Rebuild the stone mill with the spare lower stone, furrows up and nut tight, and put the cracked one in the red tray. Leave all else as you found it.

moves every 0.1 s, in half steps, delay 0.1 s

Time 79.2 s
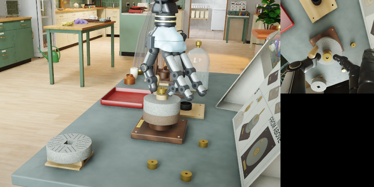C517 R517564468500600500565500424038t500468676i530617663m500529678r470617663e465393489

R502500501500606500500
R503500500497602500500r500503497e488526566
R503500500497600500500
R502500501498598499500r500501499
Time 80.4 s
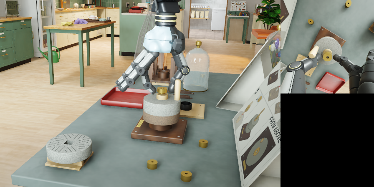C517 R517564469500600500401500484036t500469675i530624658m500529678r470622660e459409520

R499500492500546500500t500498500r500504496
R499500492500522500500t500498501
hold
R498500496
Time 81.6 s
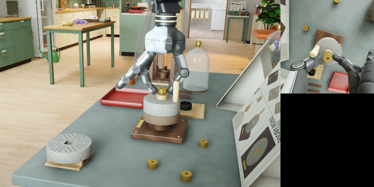C517 R518564468500600500400500499027t500476676i530624658m500526679r470621660e458412524

R497500498500424500500t500526488i500492506m500456478r500496503e517454440
R498498499500410500500t500528486i500491507m500456476r500493505
R498500499499406502500t500528487i500492506m500459478r500492506
R498500499500406503500t500526487i500492505m500460479r500492505
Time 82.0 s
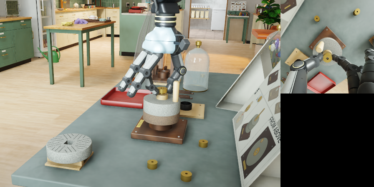C517 R517564468501600500411500454022t500477676i530617664m500522678r470616664e460405514

R500498497502404501500t500526488i500492505m500460480r500492505
R500498497502404501500i500492505r500492505
R498498499500402500500i500492505m500459479r500492505e509476454
R498500499500398500500t500527488i500492505r500493504
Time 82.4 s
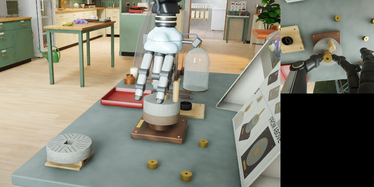C517 R517564469500600500469500405022t500477675i530606671m500522678r470605671e462400505

R500500497502394501500i500493504r500496502
R500500497502392501500
R500500497502392501500i500497501r500498501
R500500497502390501500
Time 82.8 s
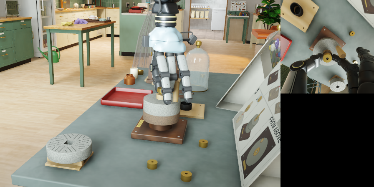C517 R517564469500600500543500410022t500477675i530598675m500522678r470600674e464395494

R500500497502390501500i500498501r500497501e507486443
R501500498502390501500
R501500498502390501500
R501500498502388501500i500498500r500498501
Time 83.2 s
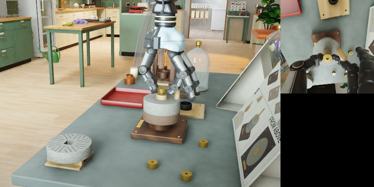C517 R517564468500600500594500467022t500477675i530596676m500522678r470596676e466392483

R501500498500388500500
R500500500500390500500
R500500500500390500500
R500500500502388501500
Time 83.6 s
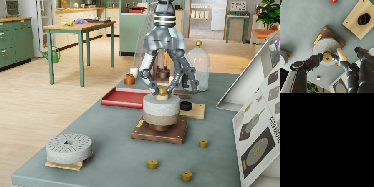C517 R517564468500600500590500544022t500477675i530594676m500522678r470595676e467390471

R500500500502388501500t500525489m500462481r500499500
R500500500500390500500m500461480e505502456
R500500500500390500500t500527488m500459479
R500500500500390500500t500525489i500499501m500462481
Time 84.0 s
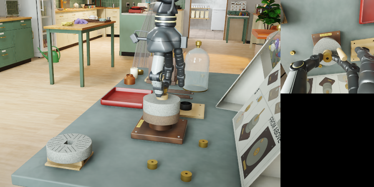C517 R517564468500600500540500592022t500477675i530594676m500522678r470594677e468390460

R499500502500388500500t500526488i500500501m500461480
R499500502500388500500t500527488m500459479
R499500502500400500500t500524489m500462481
R499500502500422500500t500527487m500459478
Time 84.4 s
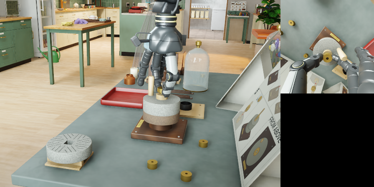C517 R517564468500600500454500589022t500477675i530595677m500522678r470594677e468391449

R499500502501448498500
hold
R499500502500494500500
hold
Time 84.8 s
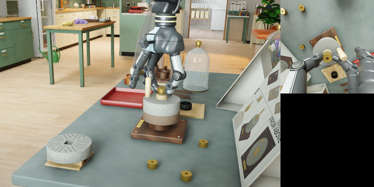C517 R517564468500600500429500571022t500477675i530594677m500522678r470594677e468392443

hold
Rt500528487i500500499m500458478r500501500
Rt500515494m500477491
R499498502501502498500t500499500i500501500m500499500r500499500
R499498502501506498500i500501500m500501500r500499500
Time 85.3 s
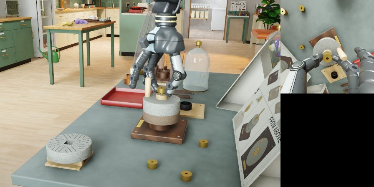C517 R517564468500600500429500571023t500476675i530594676m500522678r470595676e468393444

R500498500500512500500
R500500500500522500500t500501500
R500500500500534500500t500500499m500501500
R498500499500558500500t500496500i500502499m500504500r500502499
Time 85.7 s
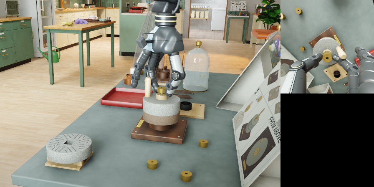C517 R517564468500600500438500579027t500474676i530595677m500525678r470594677e468392445

R498500499500586500500t500495500i500515492m500506500r500515492
R500500500500604500500t500495500i500519489m500504500r500517491
R500498500500610500500t500497500i500518489r500521488
R501498498500612500500t500499500i500515489r500517488e496494562
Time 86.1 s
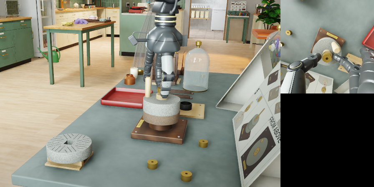C517 R517564468500600500496500600037t500469676i530610668m500529678r470608669e468391452

R500498500497612500500i500511491r500512491
R500500500497610500500i500508494
R500500500500610500500
R500500497500610500500i500502498r500503497
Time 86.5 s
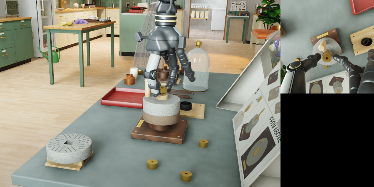C517 R517563468500600500570500572038t500468676i530623658m500529678r470622659e467390465

R498500499500610500500r500502498
R499500502498610499500r500502498
R499500502498610499500r500504497
R500498500500610500500
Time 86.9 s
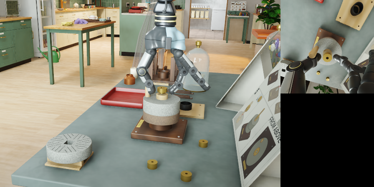C517 R517564468500600500600500499038t500468676i530624657m500529678r470622659e467390474

R500500503500610500500r500502498
R502500504499610502500
R502498504497610500500
R503498502498610499500
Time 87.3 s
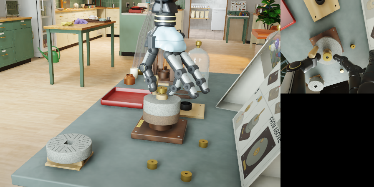C517 R517564468500600501569501428038t500468676i530624657m500529678r470625657e465392485

R503500502498608499500t500501500
R504500501500606500500
R504498501500604500500e488526563
R503500500499602502500t500501500
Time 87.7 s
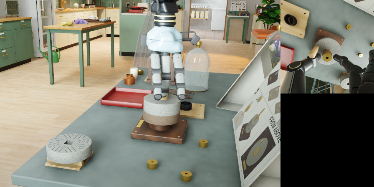C517 R517564468500600501499501400038t500468676i530624657m500529678r470625657e464396497

R503500500499598502500
R503500500498596499500
R502500497498596499500
R502498497500594500500
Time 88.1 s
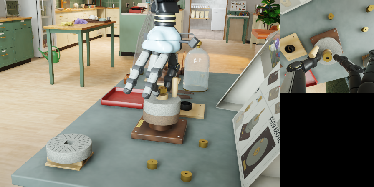C517 R517564469501600500434501425037t500469676i530624657m500529678r470625657e461401509

R502500497499594502500e491530543
R502500494499594502500e485550564
R501500496500590500500e479566579
R500500497500576500500
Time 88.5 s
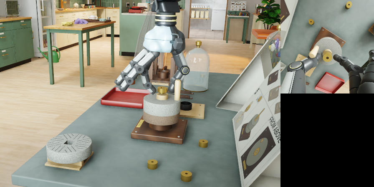C517 R517563469500600500402500483037t500469676i530624657m500529678r470625657e459408519

R501500496500558500500t500499500
R499500492500534500500
R498500493
hold
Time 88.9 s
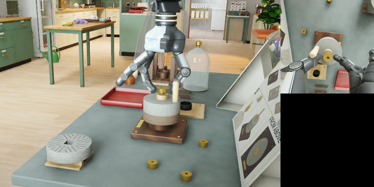C517 R518563469500600500402500518037t500469676i530624657m500529678r470625657e457414527

hold
R498502496500496500500t500502500m500498500
R498502496500494500500t500506500m500494500
R497502498502492501500t500509500m500491500
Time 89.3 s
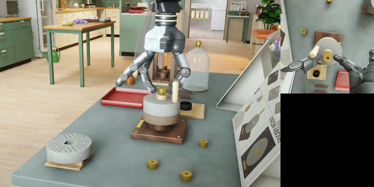C517 R517564469500600500401501517036t500469676i530624657m500528678r470625657e457414527

R497502498502486501500t500505500m500495500
R498500499500472500500t500505500m500501500
R500500500500456500500t500505498i500500501m500490497r500499501
R500500500500436500500t500517494i500496504m500472489r500494505e516456447
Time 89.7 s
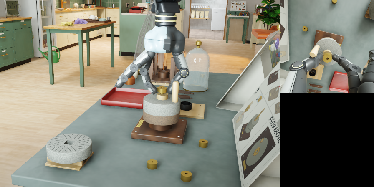C517 R517564468500600500400500502027t500475676i530624657m500525679r470625657e457413525

R498500499500418500500t500527487i500493506m500458478r500493506e522438419
R500498500502408501500t500530486i500493506m500455475r500493506
R500498500502404501500i500492506m500457476r500492506
R500498500500404500500t500529487i500492506m500457477r500492506
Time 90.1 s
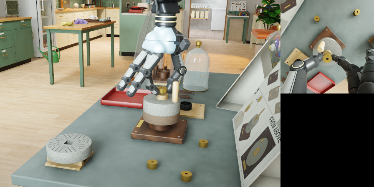C517 R517564468500600500416500446022t500477675i530618663m500522678r470618663e461404513

R498498499500404500500i500492506r500492506
R498498499500402500500t500528487i500492505m500458477r500492505
R498498499502400501500i500492505m500458478r500492505
R498498499502396501500i500493504r500494504
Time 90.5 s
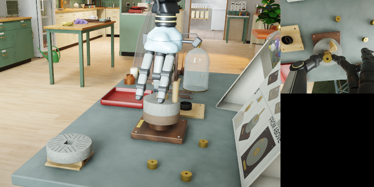C517 R517564468500600500471500404022t500477675i530608670m500522678r470607670e463399503

R498498499502392501500i500493504r500494504
R498498499500390500500
R498498499500390500500i500495502r500499500
R498498499502390501500
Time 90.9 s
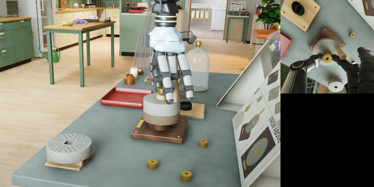C517 R517564469500600499547499412022t500477675i530600674m500522678r470601674e465394491

R500500497502388501500i500496501r500501499
R500500497502388501500t500526488i500496502m500461480r500497501
R500498497502388501500m500460480r500496502
R500500497502388501500t500528487m500458478r500496502
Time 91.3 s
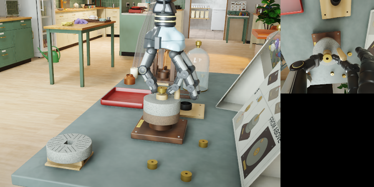C517 R517564468500600500596500472022t500477675i530595676m500522678r470600674e466391479

R500500500500388500500r500496502e506496455
R500500500499388502500r500497501
R500500500499388502500
R501500498502388501500
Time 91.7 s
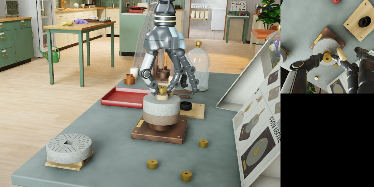C517 R517564468500600500587500550022t500476675i530594677m500522678r470595676e467390469

R501500498500388500500
R500500500500388500500
R500500500500386500500
R500500500500386500500
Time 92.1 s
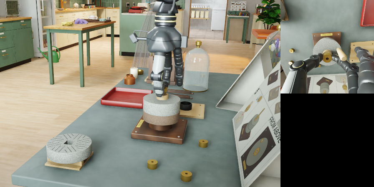C517 R517564468500600500525500597022t500477675i530594677m500522678r470595676e468390457

R500500500500388500500t500526488m500460480r500499500
R500500500500392500500
R500500500500408500500t500528487m500458478
R499500502501430498500
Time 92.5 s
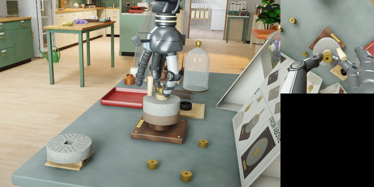C517 R517564468500600500449500586022t500477675i530594677m500522678r470594676e468392446

R499500502501460498500
R499500502500484500500
hold
hold
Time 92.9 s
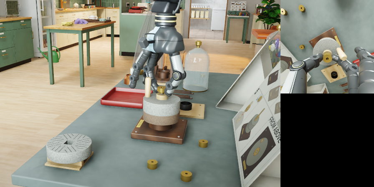C517 R517564468500600500429500571022t500477675i530594677m500522678r470594676e468393441

R499498502501502498500t500523490m500465483
R499496502501504498500t500509497m500486495
R499496502500508500500t500499500m500500501
R500496500500514500500m500501500
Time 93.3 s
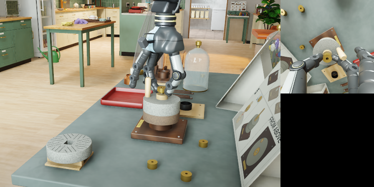C517 R517563468500600500431500572023t500475676i530594677m500522678r470594676e468393441

R500498500500528500500
R500498500500546500500t500500499m500500499e499492532
R500498500500572500500t500498499m500502499
R500498500500596500500t500495500i500509496m500505500r500509496
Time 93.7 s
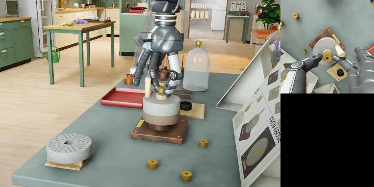C517 R517563468500600500446500584027t500474676i530594677m500524678r470594676e468392444

R498500499500608500500t500495500i500517491m500506500r500516491
R501500498498610499500i500518489m500504500r500517491
R500500500497610500500t500498500i500515490r500516490
R500498500499610502500i500514489r500513491
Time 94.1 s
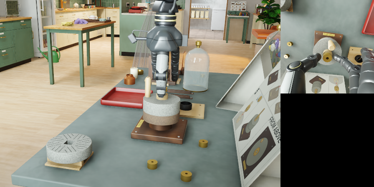C517 R517563468500600500525500597038t500469676i530611668m500530678r470611668e468390455

R500500500500610500500i500511491r500511491
R500500500500610500500
R499500502500608500500i500504497
R500500500498608499500r500502498
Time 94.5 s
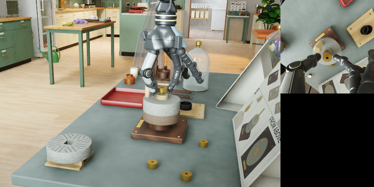C517 R517563468500600501587500549038t500468676i530623658m500530678r470623658e467389465

R498500499497608500500
R500500500499610502500
R500498503500610500500
R500498503498610499500
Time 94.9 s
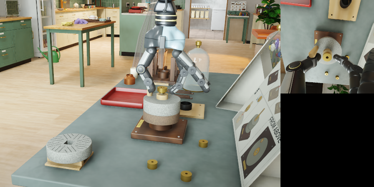C517 R517563468500600500596501472039t500468676i530625657m500530678r470624657e466390476

R500498503498610499500e490512567
R500500503498610499500
R502500504500608500500t500501501
R503500502500608500500
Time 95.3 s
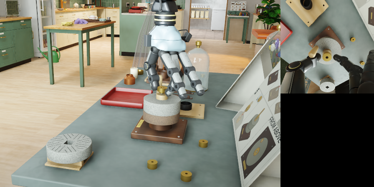C517 R517563468500600500547500412039t500468676i530625657m500530678r470624657e465392488

R502500501499608502500
R502500501497606500500t500501500
R504500501497604500500
R504500498500602500500
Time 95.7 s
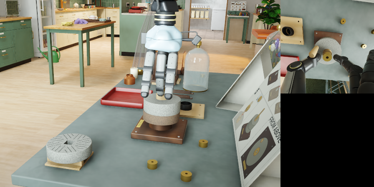C517 R517563469500600500473500404038t500469676i530625657m500530678r470624657e463396500

R505500496500600500500e491530553
R502500497500596500500
R501500498499594502500
R501500496499594502500
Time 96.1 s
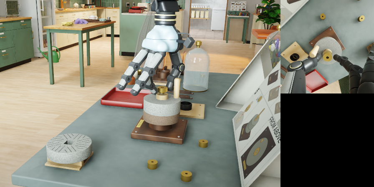C517 R517563469500600501417501445037t500469676i530625657m500530678r470624657e461401510

R501500496500592500500
R501500496500580500500
R499500494499562502500e494524528
R499500494499534502500t500499499
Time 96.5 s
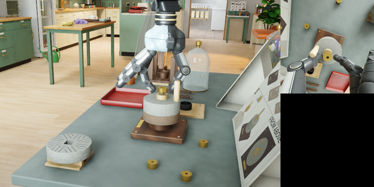C517 R517563469500600500400500497037t500469676i530625657m500530678r470624657e459406517

R497500498500512500500
hold
R498500493t500499500
Rt500501500m500499500
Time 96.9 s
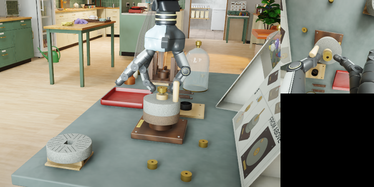C517 R517563469500600500401500513038t500469675i530625657m500530678r470624657e458408520

R498502496500498500500t500504500m500496500
R498502496500496500500t500508500m500492500
R498502496500490500500t500510500m500490500
R496502495499484502500t500505499i500499501m500492498r500498502
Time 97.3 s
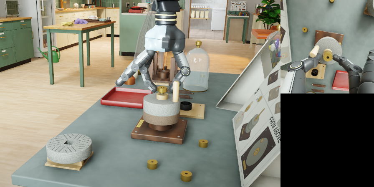C517 R518563469500600500401500511030t500473676i530625657m500526678r470624657e459408520

R498500496499470502500t500510496i500496504m500481493r500495504
R498500496500456500500t500518492i500492507m500469485r500493506
R500500497502434501500t500520491i500491507m500467484r500492506
R501498496502418501500t500523491i500492507m500465484r500492506e509478467
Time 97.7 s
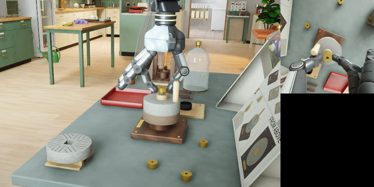C517 R517563469500600500401500488024t500476675i530619662m500523677r470619661e459407518

R501498496500408500500i500492506r500492506
R501498496500404500500t500522491i500492505r500492505
R501498496500402500500i500492505r500492505
R501500496500400500500i500494504r500492505
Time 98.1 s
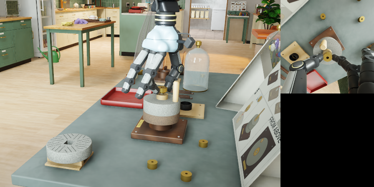C517 R517563469500600500428500430023t500477675i530609670m500523677r470609668e461402511

R501498496500398500500i500493504r500492505
R501498496502396501500i500495503r500492504e511478448
R502500497502394501500i500497501r500492504
R502500497500392500500i500498501r500494503
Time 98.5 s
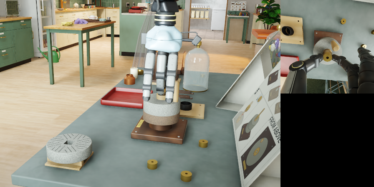C517 R517563469500600500492500400023t500476675i530602674m500523677r470599674e463397501

R502500497500390500500
R504500498502388501500i500496501
R504500498502388501500
R503500500503388500500
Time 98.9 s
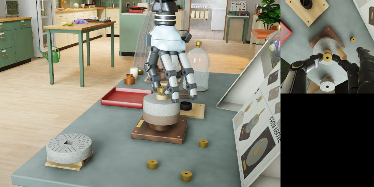C517 R517563468500600500564500423023t500476675i530598675m500522677r470595676e465393490

R504500501503386500500i500497501
R503500502502386501500
R503500502500388500500
R502500504500388500500
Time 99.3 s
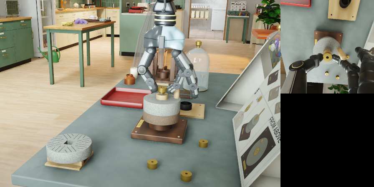C517 R517563468500600500598500481023t500476675i530595676m500522677r470595676e466390477

R500500503502386501500
R500500503502386501500
R499500504500388500500
R498500503500388500500e503502460
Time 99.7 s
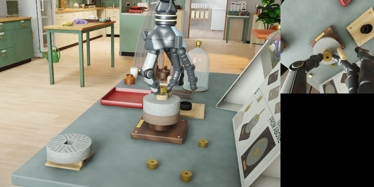C517 R517563468500600500577500564023t500477675i530594676m500522677r470595676e467389465

R498500503499388502500
R498500503499388502500
R496500502502388501500
R494500501502388501500
